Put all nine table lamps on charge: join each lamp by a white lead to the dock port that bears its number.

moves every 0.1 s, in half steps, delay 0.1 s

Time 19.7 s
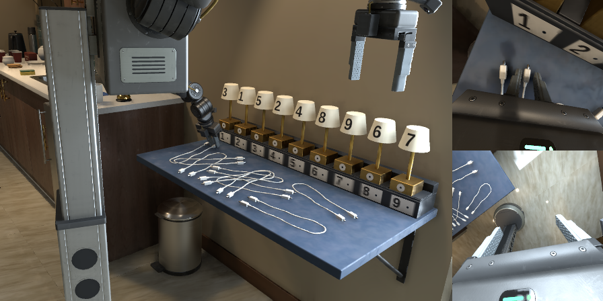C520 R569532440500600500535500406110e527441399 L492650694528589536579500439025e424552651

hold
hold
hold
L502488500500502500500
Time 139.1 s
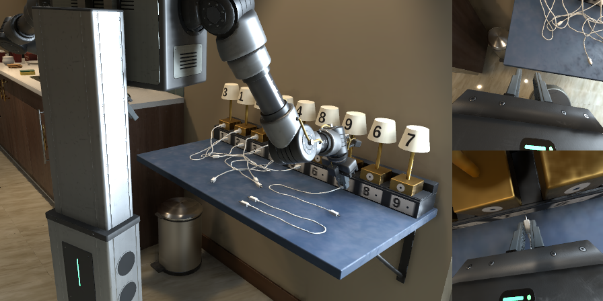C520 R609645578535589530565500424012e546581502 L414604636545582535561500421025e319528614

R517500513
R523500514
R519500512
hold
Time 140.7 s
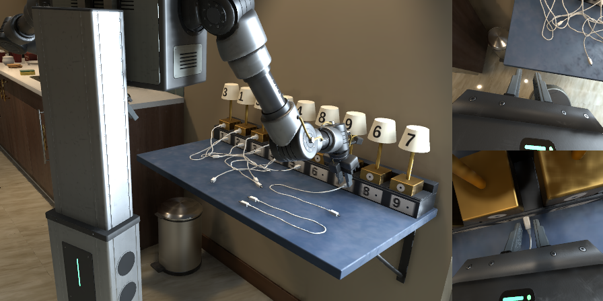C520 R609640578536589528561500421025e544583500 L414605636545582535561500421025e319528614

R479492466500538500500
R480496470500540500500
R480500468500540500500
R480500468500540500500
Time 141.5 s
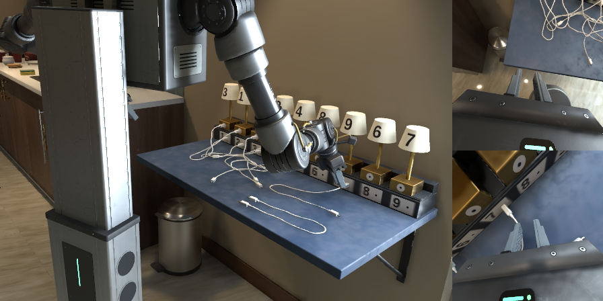C520 R601638565545589506513501401025e540585493 L413604636545582535561500421025e319528614

R480500468498540500500
R481500466500540500500
R483498467500540500500
R480498468500540500500
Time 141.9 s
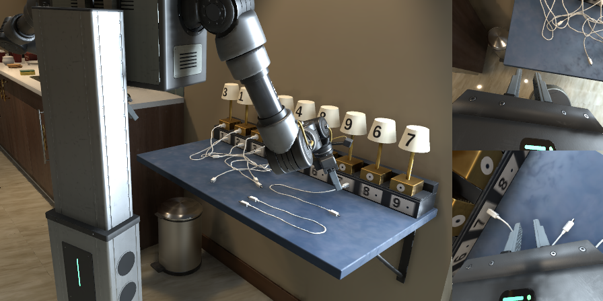C520 R598638560545589495489500401025e542584492 L414604636545582535561500421025e319528614

R480498468498540500500
R480500468498540500500
R480500468500540500500
R480498468500540500500
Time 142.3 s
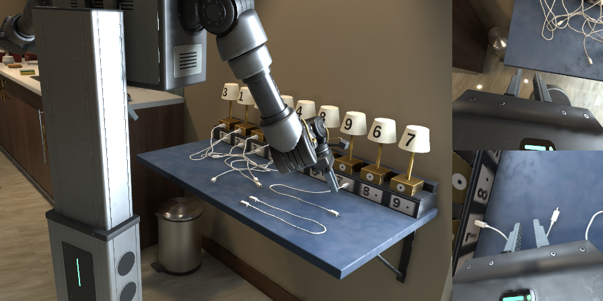C520 R593638553541589481459500409025e545583491 L413604636545582535561500421025e319528614

R480498468500540500500
R482498468500540500500
R482500468500540500500
R484502469498538500500
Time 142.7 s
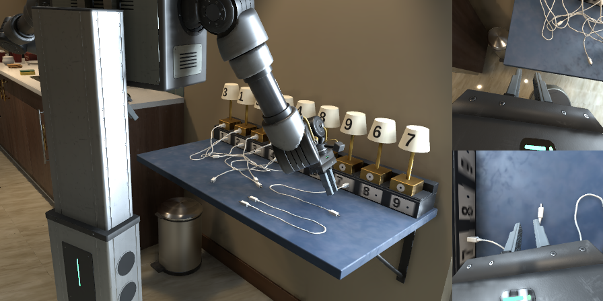C520 R589638547535589471436501423025e546582490 L413604636545582535561500421025e319528614

R488510471498530502500
R494516473500522502500
R497514484500512500500
hold
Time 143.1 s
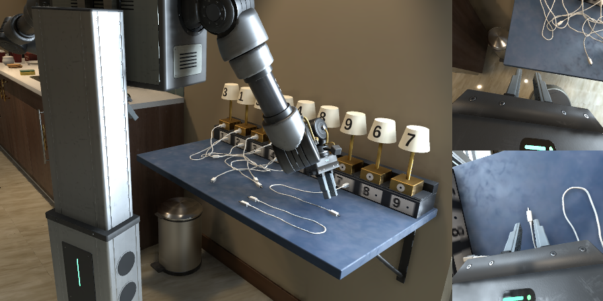C520 R587639542529589465423500436025e545583490 L414604636545582535561500421025e319528614

hold
R500500500500500500500
hold
R507518493500502500500
R516548479500504500500
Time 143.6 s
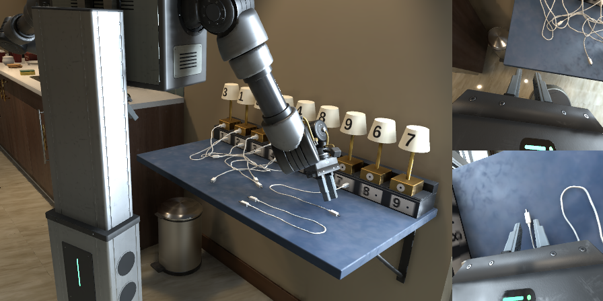C520 R587640541529589464422500438025e545583490 L413604636545582535561500421025e319528614

R518560473
R512546481
R507522493
hold
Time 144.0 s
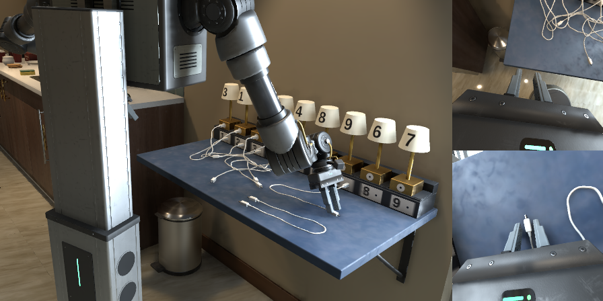C520 R590649537528589464421500439025e541585491 L414604636545582535561500421025e319528614

hold
hold
R500500498500500500475
hold
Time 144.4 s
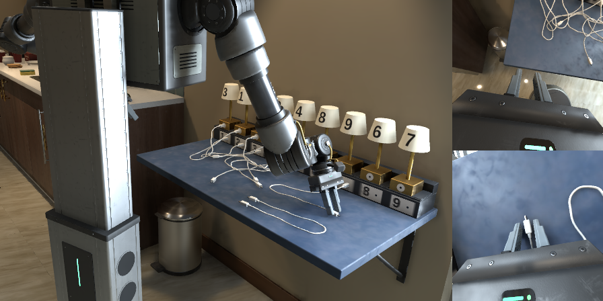C520 R590650537528589464421500439025e541585492 L413604636545582535561500421025e319528614

hold
hold
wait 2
R502486500500498500500
R506462500500492500500
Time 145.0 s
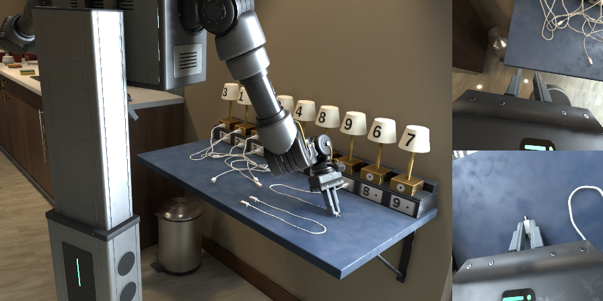C520 R590650537528589464421500439012e541585491 L413604636545582535561500421025e319528614

R512450501500484500500
R522458502500472500500
R530474500500464500500
R536484501500460500500
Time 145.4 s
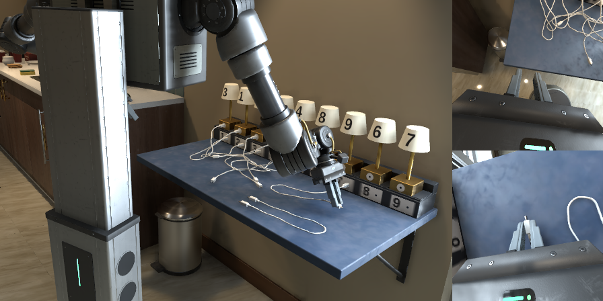C520 R593643537531589467427500431012e544584487 L413604636545582535561500421025e319528614

R538488503500460500500
R536490503500460500500
R536490501500460500500
R536490501500458500500
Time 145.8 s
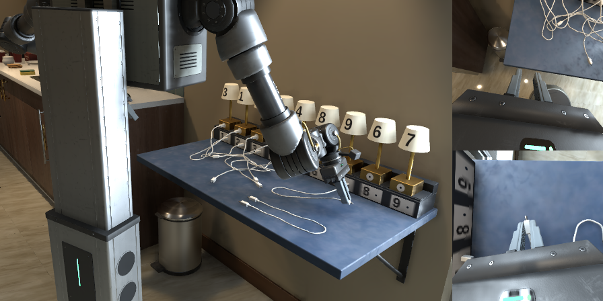C520 R601640537540589478452500412012e543584482 L414604636545582535561500421025e319528614

R536490503500460500500
R536492503500460500500
R536492503500460500500
R536492501500458500500
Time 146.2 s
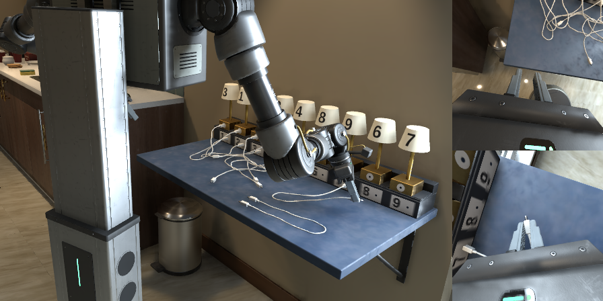C520 R607638538544589488475500403012e540585481 L413604636545582535561500421025e319528614

R538488501502460498500e482508501
R536488501502460498500
R536490503500458500500
R536492503500458500500
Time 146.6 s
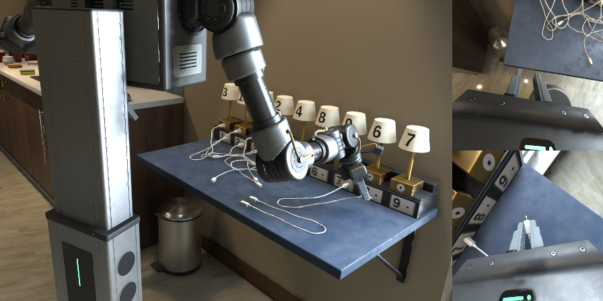C520 R614636538546589501503500400012e536587481 L413604636545582535561500421025e319528614

R538490503500460500500
R536490503500460500500
R536488503500460500500
R536490501500460500500
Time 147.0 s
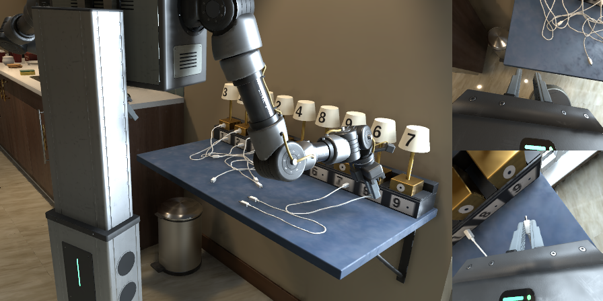C520 R622634539543589514531500405012e535587486 L413604636545582535561500421025e319528614

R538490503502460500500
R538492503500462500500
R541492511500466500500
R544492522500476500500
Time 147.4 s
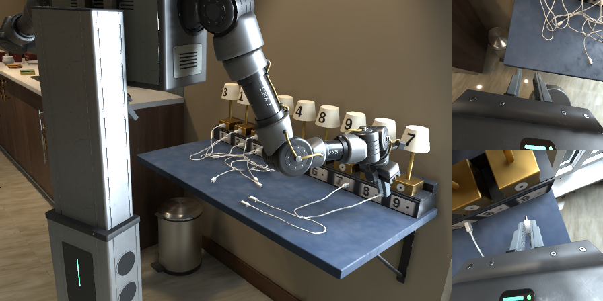C520 R629633539538589525555500417012e542585490 L413604636545582535561500421025e319528614

R538494523500486502500
R521498514
hold
hold
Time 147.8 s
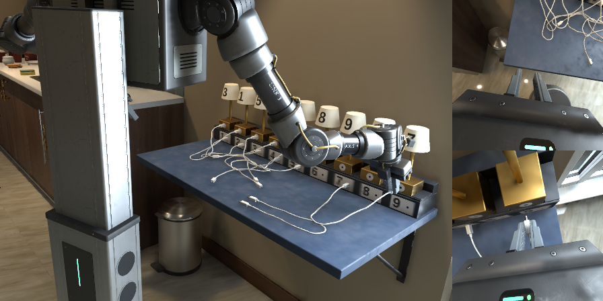C520 R636632543534589529565500424012e551579494 L414604636545582535561500421025e319528614

hold
hold
hold
R512498503
